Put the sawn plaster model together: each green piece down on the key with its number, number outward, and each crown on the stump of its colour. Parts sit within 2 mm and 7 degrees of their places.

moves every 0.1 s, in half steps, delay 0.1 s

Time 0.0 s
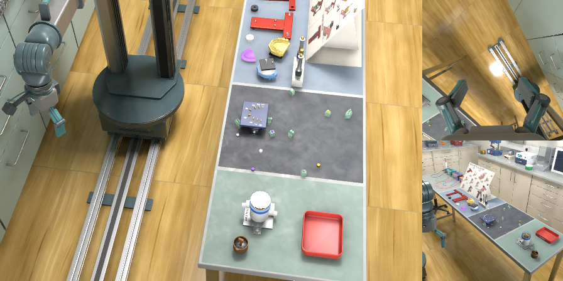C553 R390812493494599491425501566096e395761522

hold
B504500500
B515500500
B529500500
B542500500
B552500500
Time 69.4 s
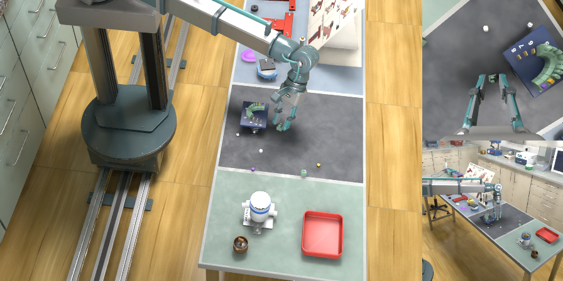C553 R553870540476593471429504570026e546817570

R497474497488588467500
R497482497488594467500
R497488497491598467500
R497492497492600469500
R499492496492600469500
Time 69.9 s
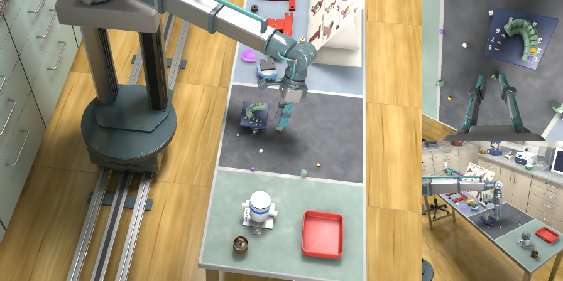C553 R552866540481596478494521597026e542811567

R499494499492600472500
R497494497493600473500
R497496497496600476500
R497496497498600477500
R499498499499602479500
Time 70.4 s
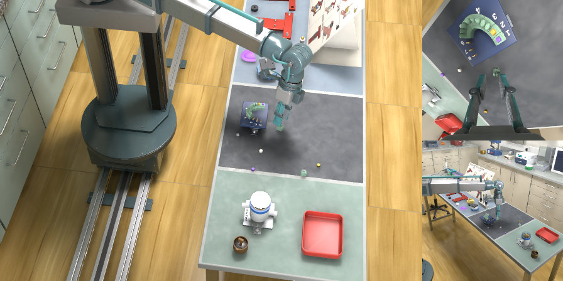C553 R552864539488598485567520572026e539808563

R499498499499602479500
R499498496500602480500
R497498497502602482500
R497500497505604485500
R497502497506602486500
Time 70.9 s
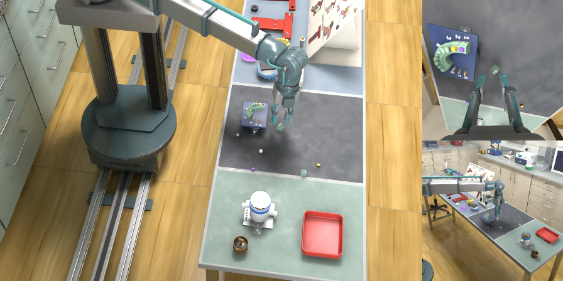C553 R551864538494600493600506503026e535807558

R497504497507598487500
R497506497507588490500
R499510499504566493500
R500512500503542497500
R500510500501520499500
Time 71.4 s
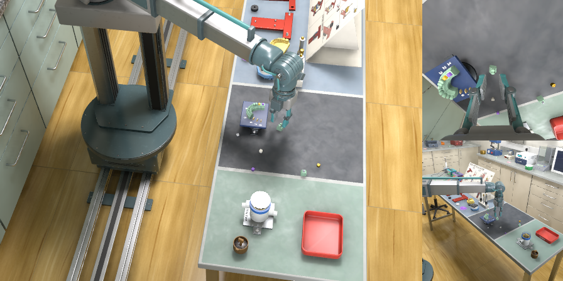C553 R551865538499600499581500441026e532808554

hold
hold
hold
R500504500
R500510500
R500520500
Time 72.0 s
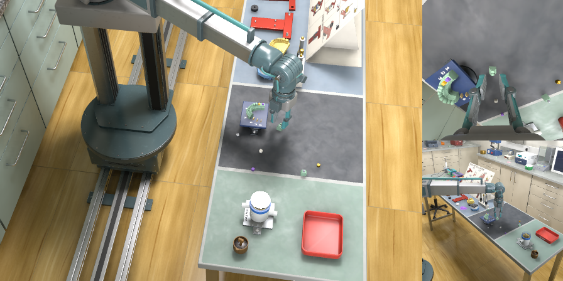C553 R551866538500600500578500437026e532809554

R500528500
R500532500
R500530500
R500524500
R500516500
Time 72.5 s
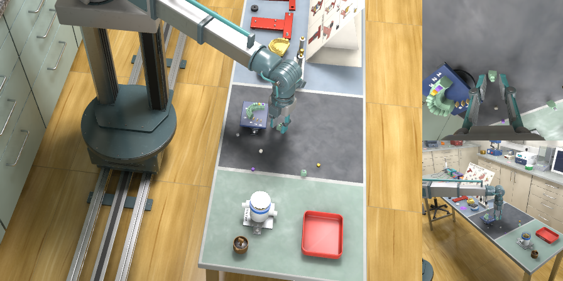C553 R551872538500600500578500437026e532814554

hold
R501504499
R500502500500498500490
hold
R500500500
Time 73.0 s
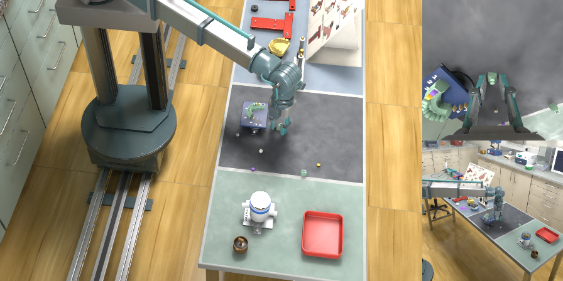C553 R551874538500600500578500437026e532816554

hold
hold
R500500500500500500497
hold
R500500500500500500496
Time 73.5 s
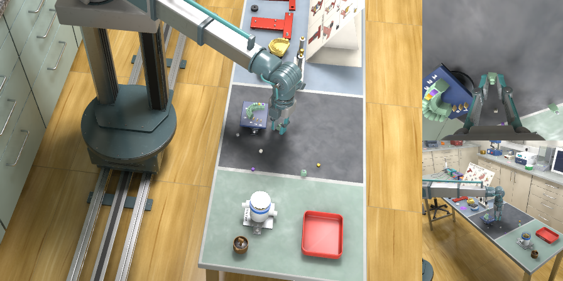C553 R551874538500600500578500438017e532816554

R500500500500500500508
hold
hold
hold
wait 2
R500490500
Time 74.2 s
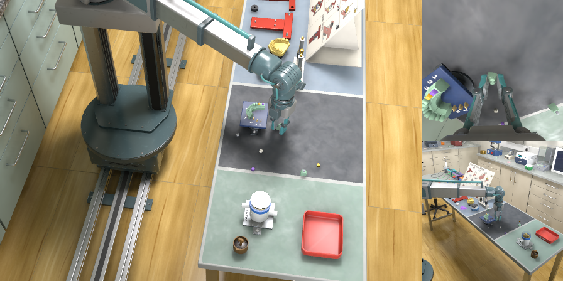C553 R551874538500600500578500438017e532816554

R500478500500498500500
R494458500500486500500
R487444501500470500500
R476442504500444500500
R469452505500420500500
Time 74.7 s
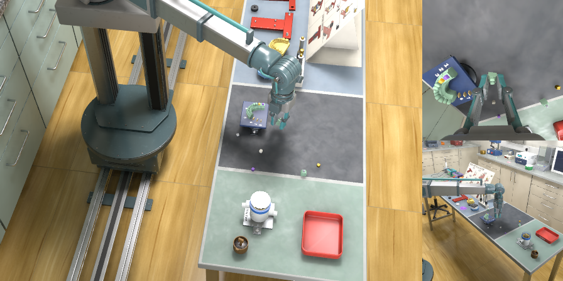C553 R550866538500600500585500447017e531810554

R465466506500406500500
R462478506500400500500
R462486506500400500500
R462492506500398500500
R462496506501398501500
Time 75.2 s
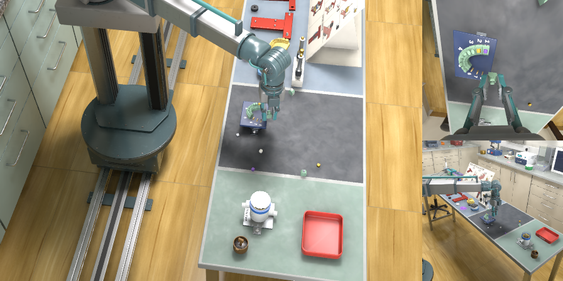C553 R542860539500600500599500516017e523804556

R463498505501400501500
R465500504500406500500
R469504505500416500500
R476510504500440500500
R487512501499466501500
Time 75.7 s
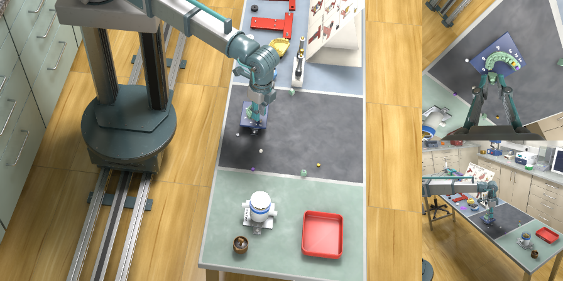C553 R534860540500600500564500577017e516803557

R494510500500486500500
R500506500500494500500
hold
hold
hold
R499500501
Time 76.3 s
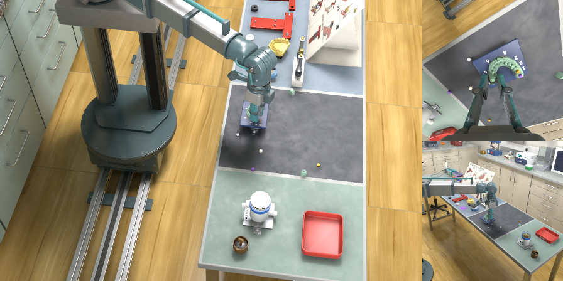C553 R533862540500600500555500583017e514805557

R497502503
hold
R499504501
R500508500
R500510500
R500512500
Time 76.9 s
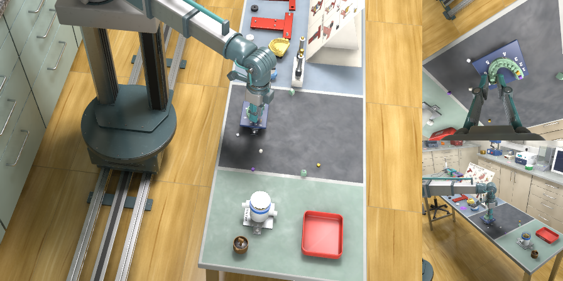C553 R532862541500600500555500583017e514806558

R500512500
R500512500
R500508500
R500504500
hold
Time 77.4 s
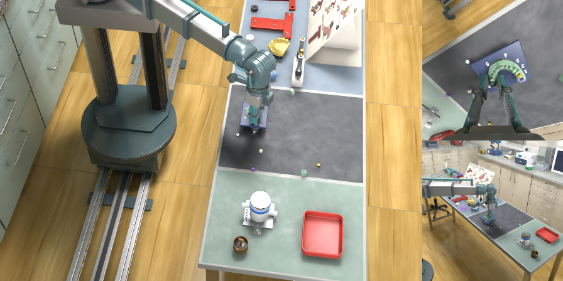C553 R532865541500600500555500583017e514807558

hold
R500504500500500500510
R500504500500500500506
hold
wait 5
R500500500
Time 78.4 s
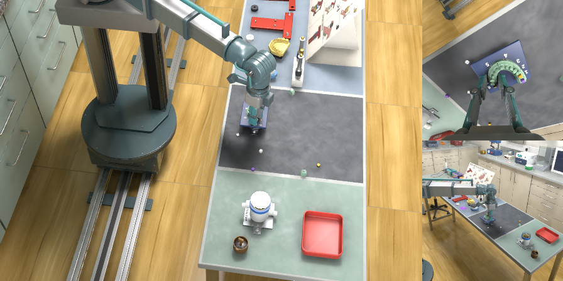C553 R532865541500600500555500583023e514808558

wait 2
R500490500
R501476501500502500504
R506454506501508499500
R511438514504518496500
R524440527512538489500
R537454542519558485500
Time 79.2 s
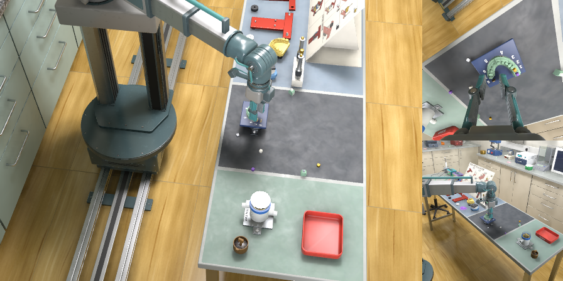C553 R533858542501600501559499581027e514802558

R547478552524574485500
R551496556530580488500
R550510558534580489500
R550516558537580489500
R551520556538578494500
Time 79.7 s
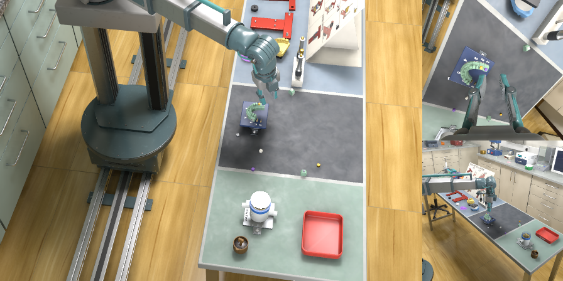C553 R543853553515598515590480538027e516799561

R551520559541578497500
R553520558544576499500
R550520558548576501500
R550520555548572504500
R548524556551570507500
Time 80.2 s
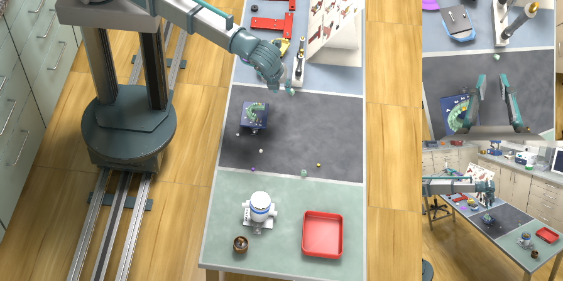C553 R554858566531590531594476474027e517807564

R546524550548562507500
R539526546544552508500
R526524530530536505500
R515520516517520503500
R506512506
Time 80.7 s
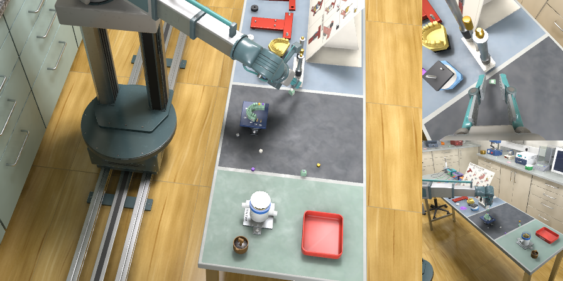C553 R564863576544579543572498431027e519816567

R501504501503502500500
hold
hold
R499506499
R499512499
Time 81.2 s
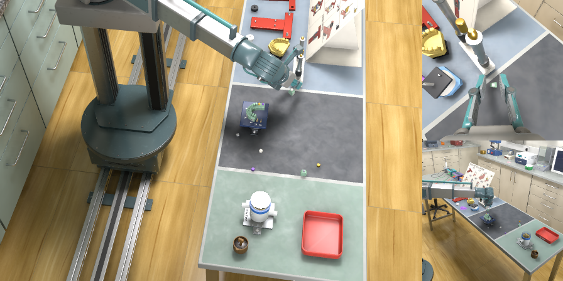C553 R564865577545578544570500428027e519818567

R500522500
R500528500
R500532500
R500530500
R500524500
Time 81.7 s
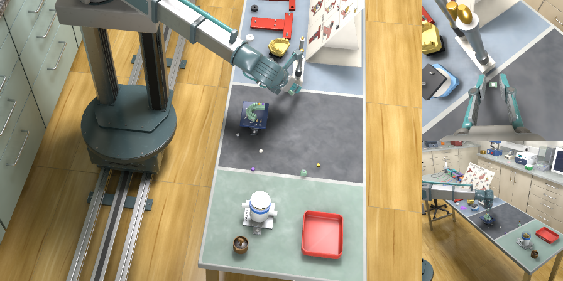C553 R564870577545578544570500429027e519822567

R500516500
R500510500
hold
hold
R500500500500500500489
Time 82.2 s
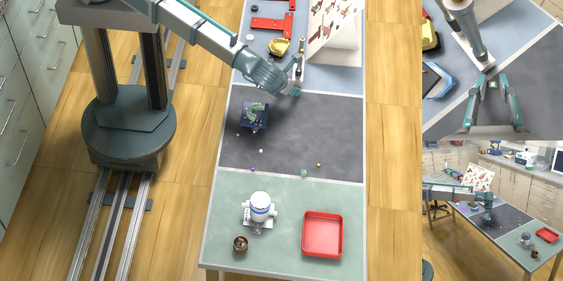C553 R564873577545578544570500429027e519826567

hold
hold
hold
hold
R500500500500500500497
hold
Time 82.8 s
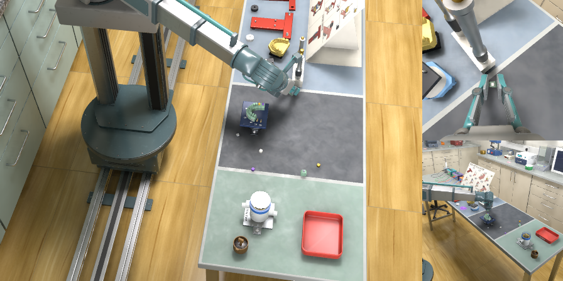C553 R564873577545578544570500429017e519826567

R500500500500500500496
R500500500500500500509
hold
hold
hold
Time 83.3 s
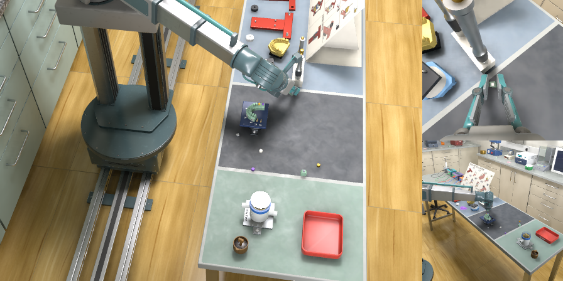C553 R564873577545578544570500429017e519826567

hold
R500490500
R499476499500502500500
R493456490499508501500
R483440480497518506500
R470438463496532510500
R457448447494546511500
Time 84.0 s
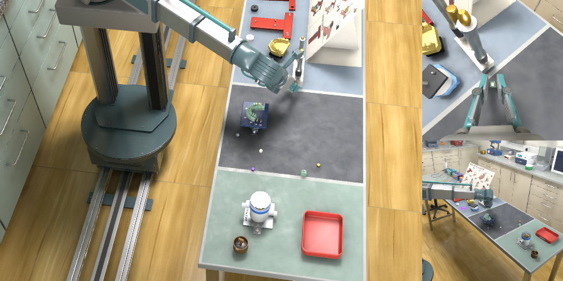C553 R563866575546579541567500425017e518819567

R450462437494556511500
R446476432494560508500
R445484431494562506500
R445488431494562503500
R443488430496562499500
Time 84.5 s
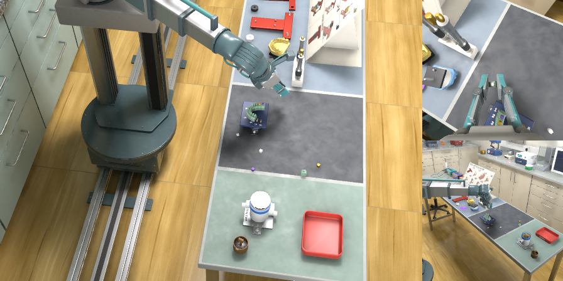C553 R553858562552583518532501405017e504810568

R443488430497562494500
R443492430497562491500
R446496432497560489500
R452508441497552489500
R460520453499542487500
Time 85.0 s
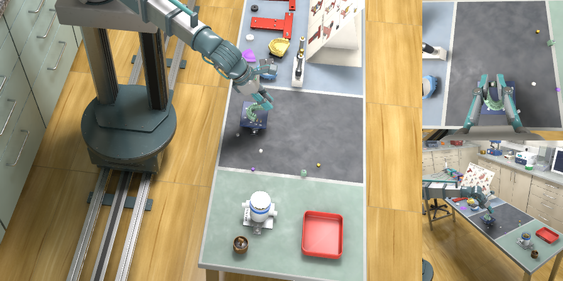C553 R540856546557581490485499401017e490809570

R475526471500528492500
R489522486499514496500
R497514494
hold
hold
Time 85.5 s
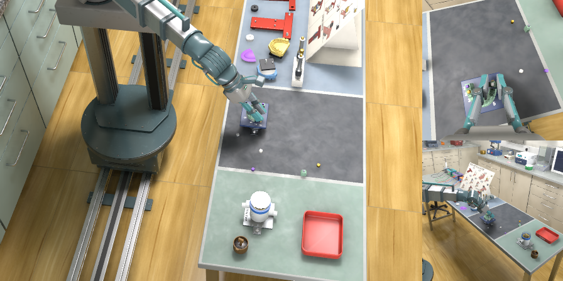C553 R535860540559578478465500406017e484814571

hold
R497500503
R496502504
R496504504501500499500
R499506501
R500508500
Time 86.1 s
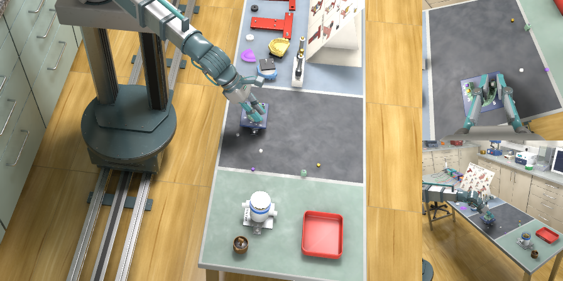C553 R534861540559578478465500406017e484815571

R500510500
R500510500
R500510500
R500510500
R500510500
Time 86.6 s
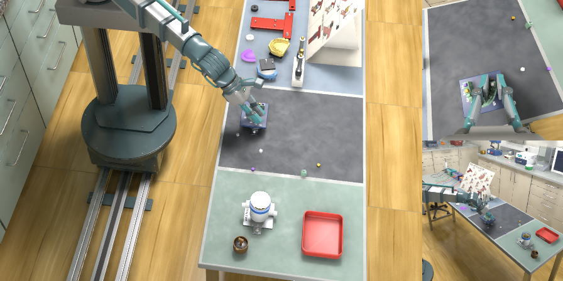C553 R534863540559578478465500406017e484817571

hold
hold
R500504500501500501510
R500504500501500501506
hold
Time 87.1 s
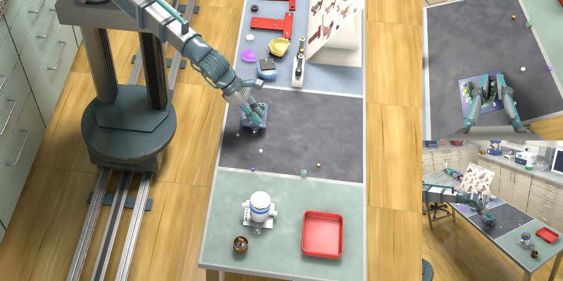C553 R534864540559577478465501406017e483817571

hold
hold
hold
R500490500
R503476497499498501500
R509456489493490507500
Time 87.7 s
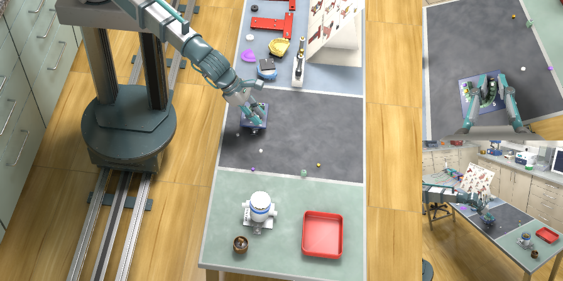C553 R534863540559578478465501406023e484817571

R519446476487476515504
R532454461478460526500
R542472446474444536500
R548494437471434542500
R551506435471428542500
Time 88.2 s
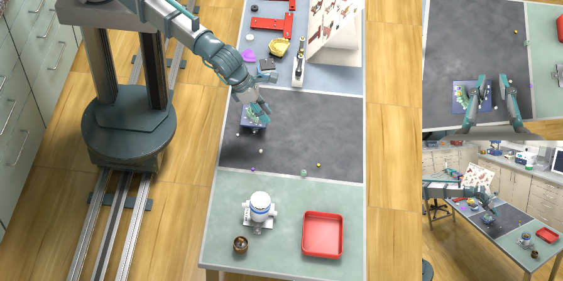C553 R541854531548586483498481402027e497806559

R551516435474426542500
R551516435478424541500
R551518435482422539500
R551516435485422536500
R549518433489420535500
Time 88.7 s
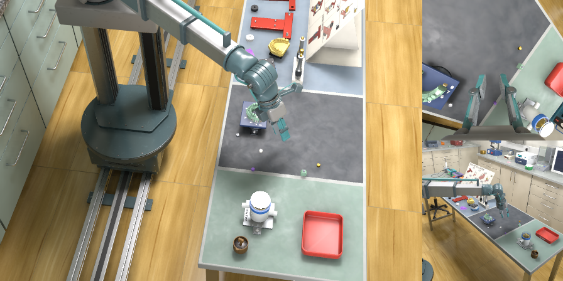C553 R551858518530595489554474420027e514804544

R549518433492418535500
R549518433495418532500
R549518436497420531500
R545522443501426527500
R539524451504436524500
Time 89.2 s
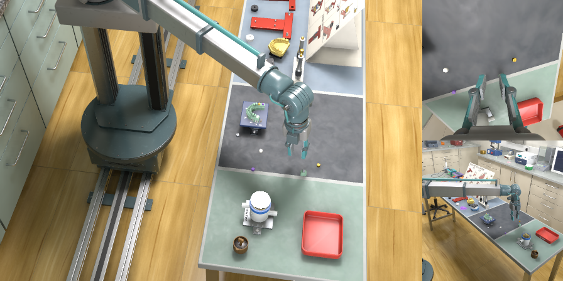C553 R562862503509600497594490468027e537805525

R526524467504456516500
R515520480503474509500
hold
hold
hold
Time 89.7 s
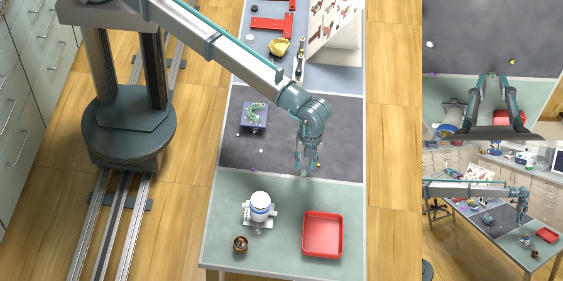C553 R567866498500600500600500494027e549809515

R500500500
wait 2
R500506500
R500512500499500501500
R500520500
R500528500
R500532500500502500500
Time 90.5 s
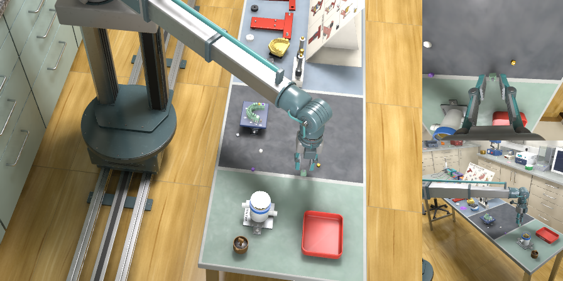C553 R567868498500600500600500494027e549810515

R500532500
R500524500
R500516500
R500508500
hold
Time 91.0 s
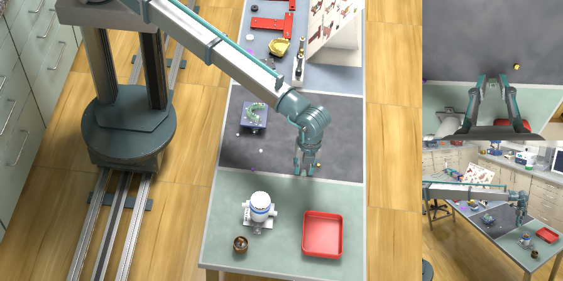C553 R567874497500600500600500493027e549816515

R500502500500500500489
R500500500
hold
hold
R500500500500500500497
